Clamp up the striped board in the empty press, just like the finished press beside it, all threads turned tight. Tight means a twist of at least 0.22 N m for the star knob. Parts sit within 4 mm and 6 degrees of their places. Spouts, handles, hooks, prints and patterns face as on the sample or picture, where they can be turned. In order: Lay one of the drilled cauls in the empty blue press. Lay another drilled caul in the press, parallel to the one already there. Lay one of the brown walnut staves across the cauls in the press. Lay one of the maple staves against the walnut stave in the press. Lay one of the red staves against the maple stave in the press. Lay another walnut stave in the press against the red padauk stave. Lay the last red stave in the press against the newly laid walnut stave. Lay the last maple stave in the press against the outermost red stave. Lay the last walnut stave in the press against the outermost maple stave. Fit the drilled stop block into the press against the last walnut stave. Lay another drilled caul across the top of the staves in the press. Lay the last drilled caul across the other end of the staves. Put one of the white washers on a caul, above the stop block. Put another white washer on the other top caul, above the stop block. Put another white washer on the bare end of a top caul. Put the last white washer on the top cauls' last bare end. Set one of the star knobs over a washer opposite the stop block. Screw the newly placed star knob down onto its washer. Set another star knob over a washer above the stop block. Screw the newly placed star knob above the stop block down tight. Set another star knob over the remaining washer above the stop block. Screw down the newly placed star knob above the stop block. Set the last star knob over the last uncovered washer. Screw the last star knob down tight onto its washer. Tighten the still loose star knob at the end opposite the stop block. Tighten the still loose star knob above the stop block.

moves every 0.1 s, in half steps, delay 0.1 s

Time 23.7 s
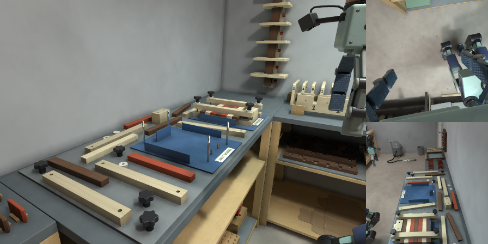C519 R568536345500600500543500590138e650463376

hold
R500496500
R500486500e500486500
R500472500e500470500
R500460500e500460500
R500452500e500460500
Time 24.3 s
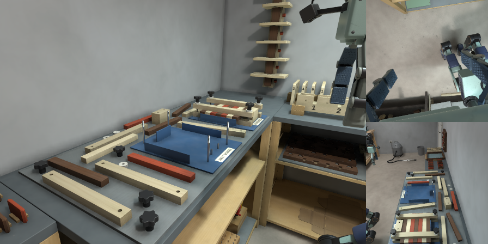C519 R568530345500600500543500590138e650458376

R500450500e500460500
R500458500e500460500
R500462500e500460500
R500462500e500460500
R500460500e500460500
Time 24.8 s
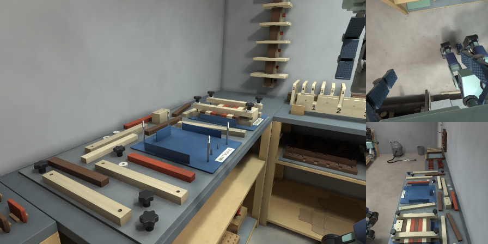C519 R568519345500600500543500590138e650449376

R500462500e500460500
R500462500e500460500
R500462500e500460500
R500458500e500460500
R500462500e500460500
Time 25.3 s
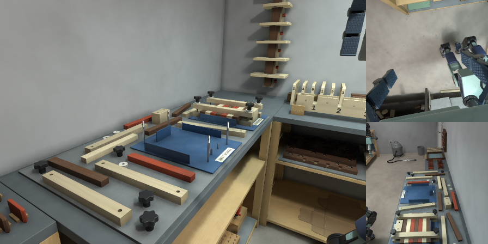C519 R568508345500600500543500590138e650437376

R500470500e500460500
R500482500e500470500
hold
hold
hold
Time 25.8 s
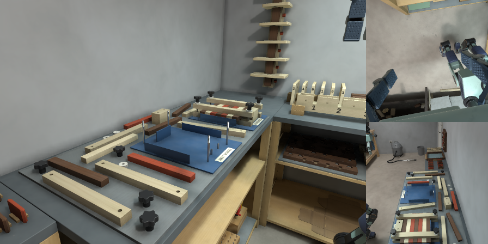C519 R568502345500600500543500590138e650429376

hold
hold
B505502500
B514506500
B526512500
B536516500
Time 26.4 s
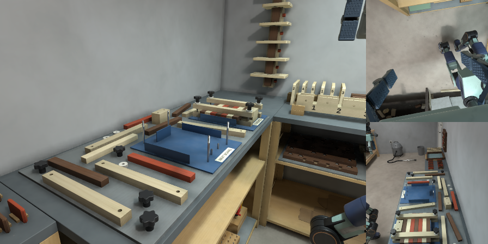C519 R562502345500600500543500590138e644429376

B544520501
B551523501
B555525500
B558526500
B558526500
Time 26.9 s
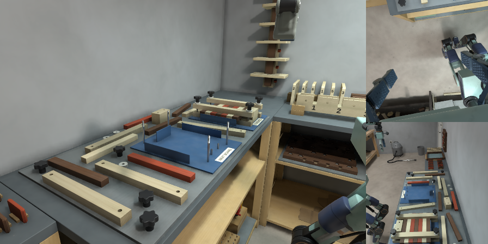C519 R531502345500600500543500590138e613429376

B557525501
B553524501
B546521500
B540518500
B530513500
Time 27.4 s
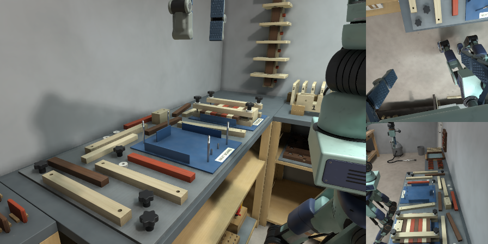C519 R500502346501600500543500590138e583429377

B519508500
B509504500
hold
hold
hold
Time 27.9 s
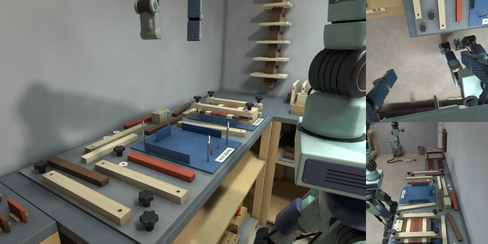C519 R495502346500600500543500590138e577429377

hold
R484514509500500500460
R466532517501502502460
R446554527502504504460
R437568531502504504460
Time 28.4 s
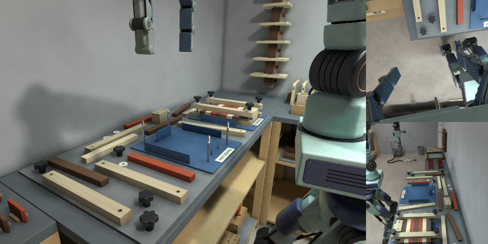C519 R490507348499600501544500590119e574430376

R432576535502504504460
R430580534502504506460
R432580533502504506468
R434580534502504506500
R432580535502504506500
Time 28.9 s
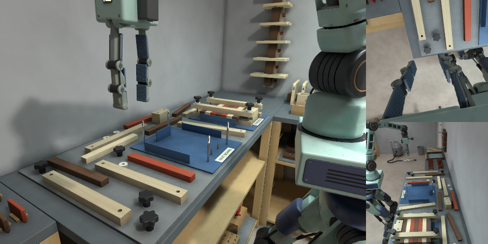C519 R469531359496600503548499588051e555436373

R433580533502504506500
R432582533502504506500
R432582533502504506500
R435580532502504506500
R435582532502504506500
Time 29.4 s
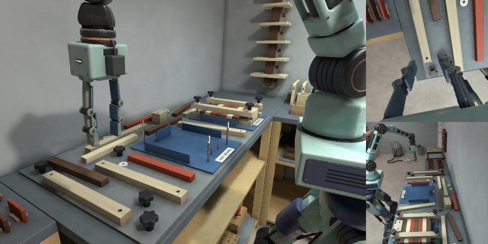C519 R451553368493600505551499586051e536447371

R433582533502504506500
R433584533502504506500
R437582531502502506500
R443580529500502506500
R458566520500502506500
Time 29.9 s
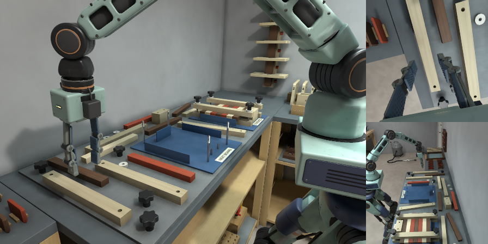C519 R434576377490599507554499584051e519465373

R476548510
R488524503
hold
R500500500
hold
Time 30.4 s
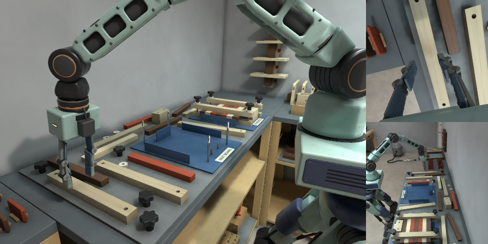C519 R431583378489599508554500584051e515470373

hold
hold
R515492505500500500491
R530486509
R533484512500498500500
R531488511
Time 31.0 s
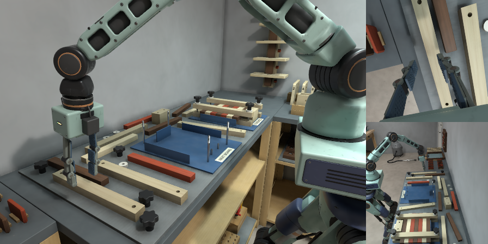C519 R435581379488599508554500584042e519464374

R518494506
hold
hold
hold
R499518503502498499497
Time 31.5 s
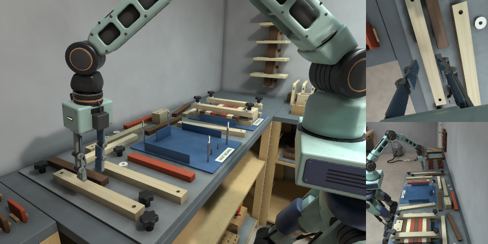C519 R438580380488599507553500585042e520462374

R499536503
R496548502
R496548502
R499540503
R498530501
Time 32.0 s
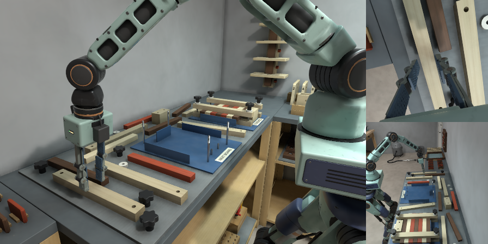C519 R438590381489599508552499585039e516468374

R500514500
hold
hold
hold
R500500500500500500461
hold
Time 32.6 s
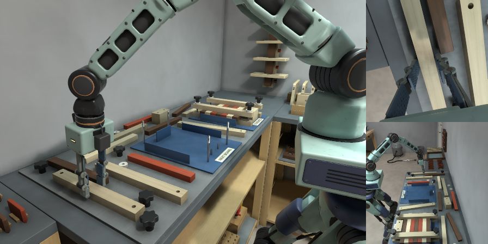C519 R438593381489599508552499585039e515469374

hold
hold
hold
hold
R500496500
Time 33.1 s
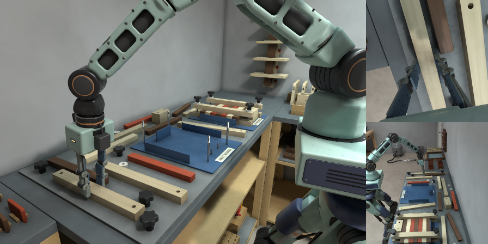C519 R438593381489599508552499585034e515469374

R500478500
R501454502
R509436511
R522432526
R543442549
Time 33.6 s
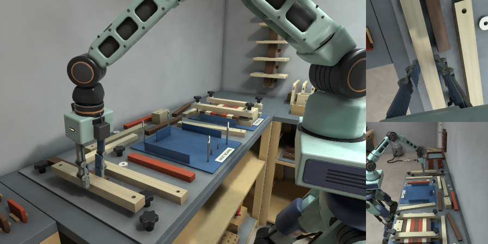C519 R438584382488599508552499585034e519464374

R558454571
R567464580
R567468582499502498500
R568470580
R567470580
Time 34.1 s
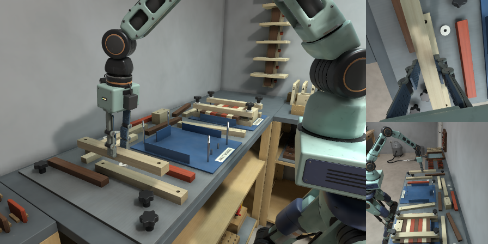C519 R455571402488599507553500585034e535448386

R567470582
R569472581
R567474580
R567476582
R567478582500502500500
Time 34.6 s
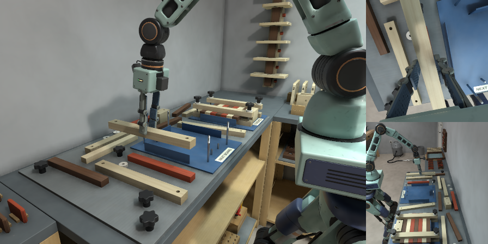C519 R472564422488599507553500585034e546441393

R567480580
R558490571
R545502555501502497500
R524516531
R509524511
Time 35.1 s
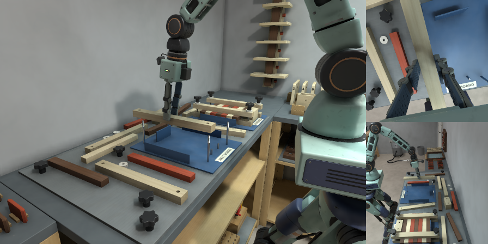C519 R489561443489599507554500584034e555437400

R501518502
R500506500
hold
hold
R500506500
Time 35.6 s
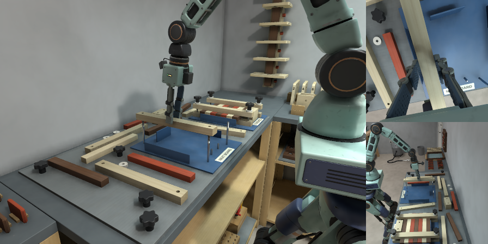C519 R490564444489599508554499584034e553438401

R500512500499500503500
R500514500
R500510500
hold
R500502500
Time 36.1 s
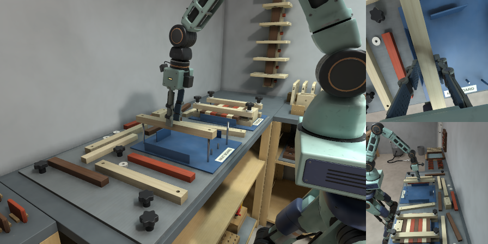C519 R490567444488599507554500584034e552439402

R500500500
hold
R500502500
R500520500
R500542500
R500562500
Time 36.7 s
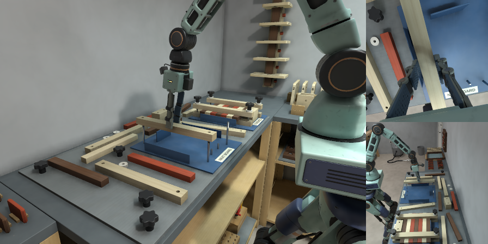C519 R490572444488599507554500584034e550441403

R502574499
R502572499
R500560500
R500540500
R500522500
